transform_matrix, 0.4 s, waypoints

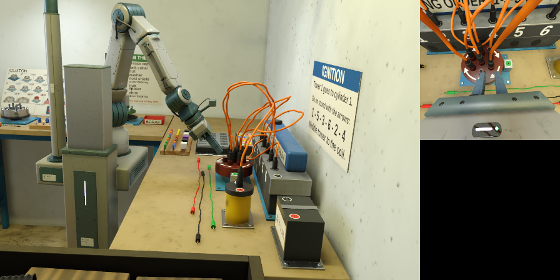R -106 -448 129, 7 -65 -76, -99 -12 1, 20. Base. Camera -1422 -523 512, 96 8 -26, 9 -99 4
matrix: 0.101 -0.992 0.074 -0.106 -0.754 -0.125 -0.645 -0.448 0.649 0.009 -0.760 0.129; gripper: 0.020
base: 0.000 0.000 0.000

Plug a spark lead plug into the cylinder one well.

matrix: 0.305 -0.937 0.171 -0.071 -0.805 -0.349 -0.480 -0.397 0.509 0.009 -0.860 0.134; gripper: 0.027
